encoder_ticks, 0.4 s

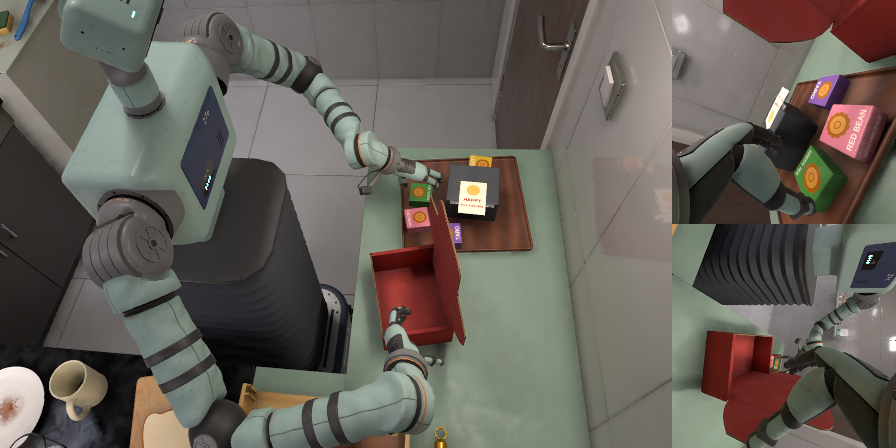R joints 29 48 -9 91 136 -106 -87, 475 -251 1016, 52 43 -74, -64 77 0, 81, tips 13 -10 103, 18 89 104, 3 90 105. L joints 25 39 -49 111 21 -91 80, 459 192 864, 20 26 -94, -98 10 -18, 66, tips 12 0 104, 18 -79 106, 3 -78 105. Torso joints 328. Base. Camera 472 -558 1873, -17 52 -84, 98 13 -12
2381,2596,1947,3081,3594,844,1056,81,13,-10,103,18,89,104,3,90,105,2328,2487,1491,3308,2286,1014,2958,66,12,0,104,18,-79,106,3,-78,105,328,0,0,2048

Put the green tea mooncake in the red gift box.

2381,2596,1947,3081,3594,844,1055,81,13,-10,103,18,89,104,3,90,105,2323,2475,1455,3246,2227,1079,2972,66,12,0,104,17,-79,105,3,-78,105,328,0,0,2048
